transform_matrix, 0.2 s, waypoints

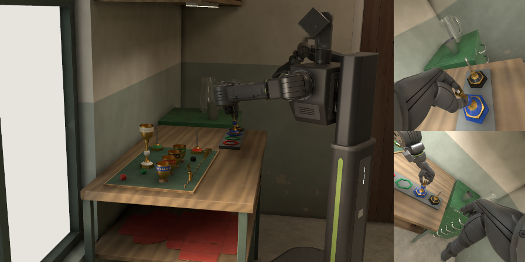R 441 -340 1029, 0 0 -100, 97 26 0, 81, tips 13 -10 103, 18 89 104, 3 90 105, -11 90 102, -24 88 86. L 568 -102 864, -8 -19 -98, -92 40 0, 5, tips 14 -27 104, 13 -51 105, 5 -38 53, -8 -36 47, -18 -35 43. Base. Camera -925 1950 1394, 63 -74 -23, -76 -65 1
right matrix: -0.258 0.966 -0.001 0.441 0.966 0.258 0.002 -0.340 0.002 -0.001 -1.000 1.029; gripper: 0.081; thumb: 0.013 -0.010 0.103; index: 0.018 0.089 0.104; middle: 0.003 0.090 0.105; ring: -0.011 0.090 0.102; little: -0.024 0.088 0.086
left matrix: -0.394 -0.915 -0.083 0.568 -0.895 0.403 -0.192 -0.102 0.209 -0.002 -0.978 0.864; gripper: 0.005; thumb: 0.014 -0.027 0.104; index: 0.013 -0.051 0.105; middle: 0.005 -0.038 0.053; ring: -0.008 -0.036 0.047; little: -0.018 -0.035 0.043
base: 0.000 0.000 0.000

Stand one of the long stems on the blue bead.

right matrix: -0.258 0.966 -0.001 0.441 0.966 0.258 0.001 -0.341 0.001 -0.001 -1.000 1.029
left matrix: -0.392 -0.916 -0.083 0.569 -0.896 0.401 -0.192 -0.102 0.209 -0.001 -0.978 0.863; gripper: 0.007; thumb: 0.014 -0.025 0.104; index: 0.013 -0.053 0.105; middle: 0.005 -0.037 0.053; ring: -0.009 -0.036 0.047
